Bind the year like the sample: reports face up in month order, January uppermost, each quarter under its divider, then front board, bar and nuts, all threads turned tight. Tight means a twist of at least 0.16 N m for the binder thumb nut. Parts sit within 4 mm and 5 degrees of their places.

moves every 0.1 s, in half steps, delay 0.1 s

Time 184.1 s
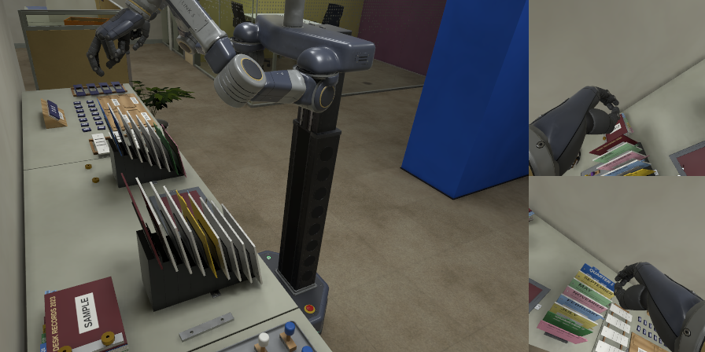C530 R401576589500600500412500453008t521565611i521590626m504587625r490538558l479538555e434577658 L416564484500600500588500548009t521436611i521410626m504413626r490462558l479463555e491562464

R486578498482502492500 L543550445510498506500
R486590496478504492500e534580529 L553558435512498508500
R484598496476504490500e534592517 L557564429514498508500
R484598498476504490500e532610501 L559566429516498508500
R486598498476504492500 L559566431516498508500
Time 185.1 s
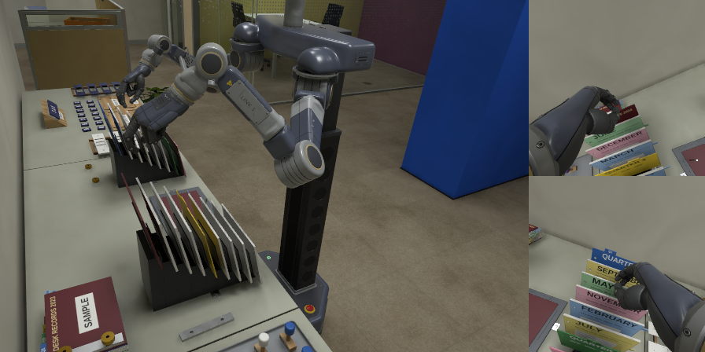C530 R394625587515593466409499458008t521565611i521590626m504587625r490538558l479538555e455620662 L444598449484596525586501551009t521436611i521410626m504413626r490462558l479463555e528603446

R508528504 L547574453510498506500
R502508502500500500500 L536576471508498504500
L526568486
L516554498
R502500502 L508530504
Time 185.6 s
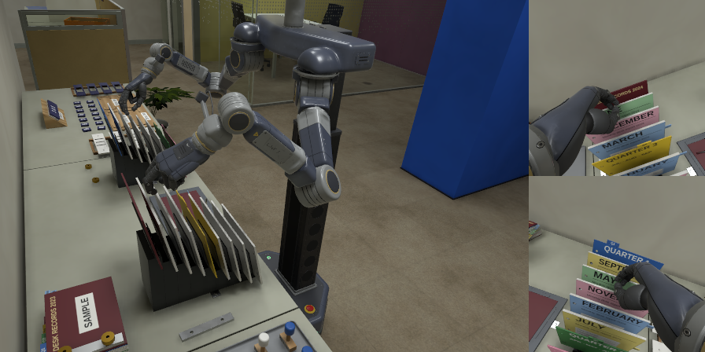C530 R395630587515593466409499458008t521565611i521590626m504587625r490538558l479538555e460625661 L454618440480593532586501552009t521436611i521410626m504413626r490462558l479463555e542622453

hold
hold
L502498500
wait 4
R502498502
R500498504
L500498502
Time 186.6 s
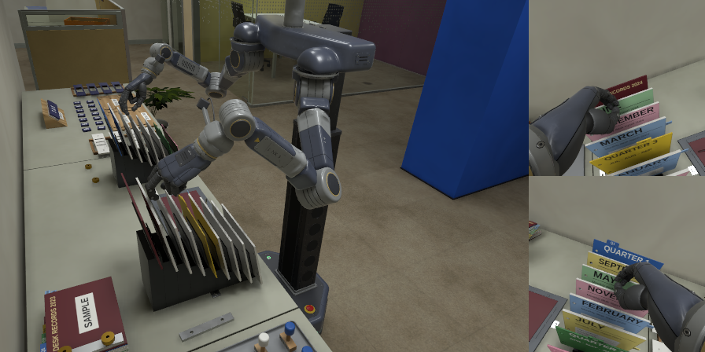C530 R395630587515593466409499458008t521565611i521590626m504587625r490538558l479538555e460625661 L454620440480593531586501552009t521436611i521410626m504413626r490462558l479463555e543625455

R502500502
hold
hold
L506518502
L508536504
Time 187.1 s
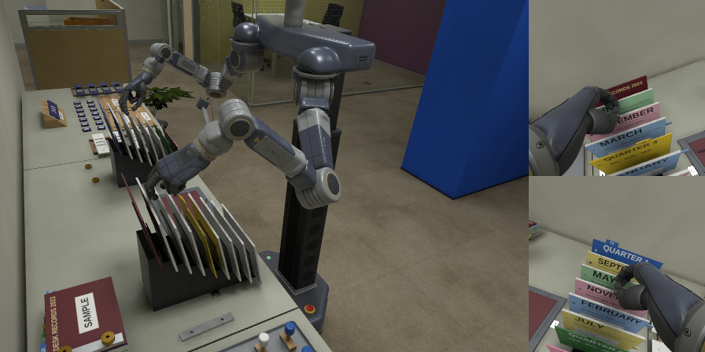C530 R395630588515593466409499458008t521565611i521590626m504587625r490538558l479538555e460625661 L454621440480593531586501552009t521436611i521410626m504413626r490462558l479463555e543625455

L508540506
L508536506e514520518
L508532504
L508530504
L506528502
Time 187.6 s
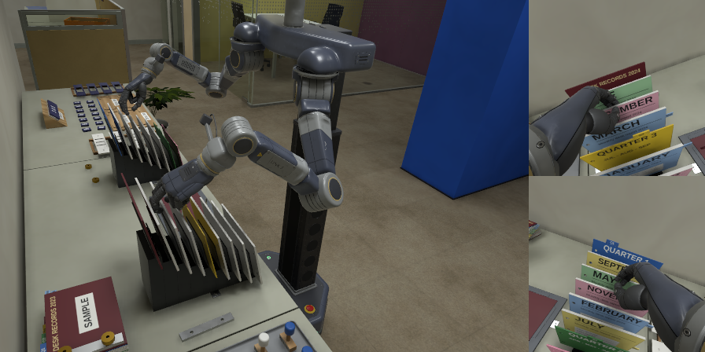C530 R395630588515593466409499458008t521565611i521590626m504587625r490538558l479538555e460625661 L456631441480593531586501552009t521436611i521410626m504413625r490462558l479463555e546631461

L504522502
L502512502
hold
Lm500497499
Lm499496499
L502500500m499495499
Lt502492493i500507500m499497500
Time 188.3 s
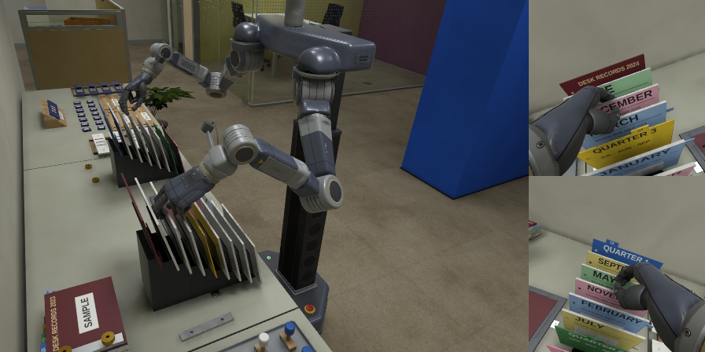C530 R395630588515593466409499458008t521565611i521590626m504587625r490538558l479538555e460625661 L456635442480593531586501552008t521436611i521410626m504414625r490462558l479463555e547634464

Li500517500m500512501
hold
Lt501496496i501515500
L502500500502502500500t501493493i501516499m500507500
Lt501490490i500517498
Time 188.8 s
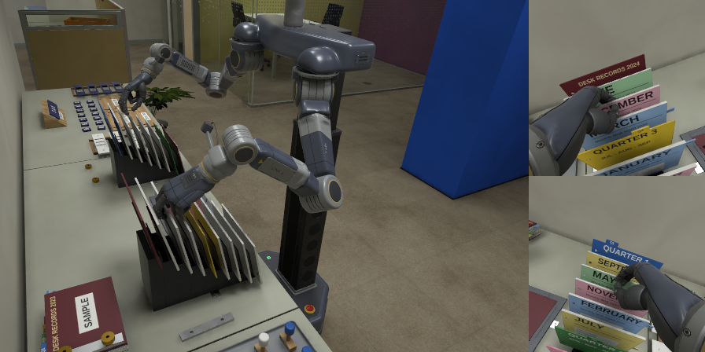C530 R394630588515593466409499458008t521565611i521590626m504587625r490538558l479538555e460625661 L456635441480593531586502552000t522432608i522421626m504421626r490462558l479463555e547634463

Lt501487488
Lt500487488
hold
hold
L498476500
L492448498498500500500
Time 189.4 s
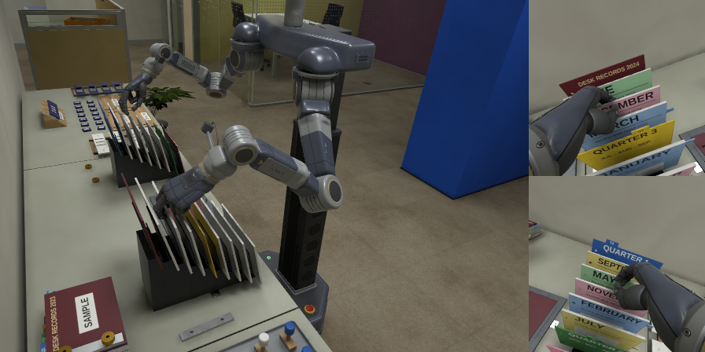C530 R395630588515593466409499458008t521565611i521590626m504587625r490538558l479538555e460625661 L456635441480593532586501551000t522432608i522421626m504421627r490462558l479463555e547634463

L482422504
L476404512e467438451
L472396516e461428449
L470396520502500500500e455424455
L471408534506500494500
